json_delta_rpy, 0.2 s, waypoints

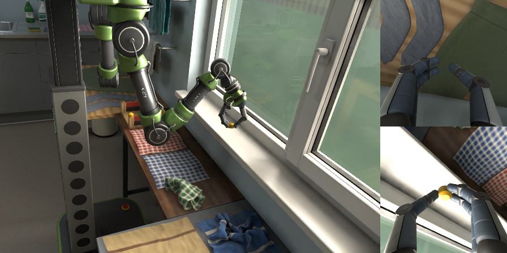R 470 -332 268, 6 0 -100, -72 70 -4, 17, tips 0 -17 143, 12 15 145, -12 19 146. L 178 703 172, 0 0 -100, -17 98 0, 16, tips 0 17 146, 12 -15 146, -12 -15 146. Base. Camera -176 -1207 822, 41 78 -48, 91 -41 10

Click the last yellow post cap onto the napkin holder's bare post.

{"right": {"position": {"x": -5.6, "y": 72.4, "z": -3.3}, "rotation": {"roll": -0.3, "pitch": -0.6, "yaw": 7.0}, "grip": 0.01, "thumb": {"thumb_x": 0.0, "thumb_y": 24.9, "thumb_z": -13.0}, "index": {"index_x": 0.0, "index_y": -16.9, "index_z": -8.0}, "middle": {"middle_x": 0.0, "middle_y": -25.8, "middle_z": -11.9}}, "left": {"position": {"x": 0.0, "y": -0.1, "z": 0.1}, "grip": 0.12, "thumb": {"thumb_x": 0.0, "thumb_y": -0.5, "thumb_z": -0.7}, "index": {"index_x": 0.0, "index_y": -0.1, "index_z": 0.1}, "middle": {"middle_x": 0.0, "middle_y": -0.1, "middle_z": 0.1}}, "base": {"forward": 0.1, "left": 0.1, "turn_left": 0.0}}
